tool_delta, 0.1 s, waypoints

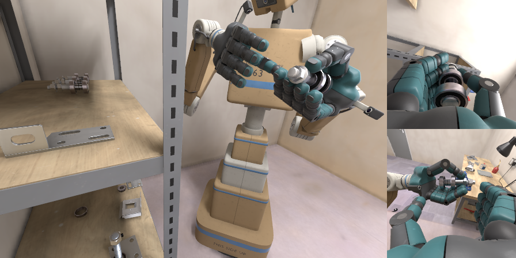R 182 25 461, 54 34 -77, -78 -14 -61, 135, tips 0 -82 180, 43 79 183, 14 79 183, -14 79 183, -43 79 183. L 224 32 357, -81 -19 -55, 34 -92 -18, 17, tips 0 25 177, 43 -18 184, 14 -18 184, -14 -18 184, -43 -18 184. Camera 648, 3 40 91, 100 -7 0

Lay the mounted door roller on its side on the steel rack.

R537515519497502483501t500499500i500500500m500500500r500500500l500500500 L500506502500500500486t500486496i500509497m500508497r500507498l500509497
